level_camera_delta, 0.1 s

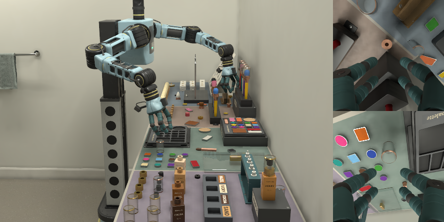R -18 505 1526, 33 94 -11, 32 -1 95, 38, tips 19 -27 131, 19 27 131, -19 27 131, -19 -27 131. L 359 497 2199, 15 98 -10, 80 -6 60, 36, tips 19 26 131, 19 -26 131, -19 -26 131, -19 25 131. Base. Camera 1424, 0 27 96, 100 2 0

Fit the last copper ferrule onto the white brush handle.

R500500500500500500499i500500500m500500500r500500500 L500542500500500500501i500500500m500500500r500500500 B500500500
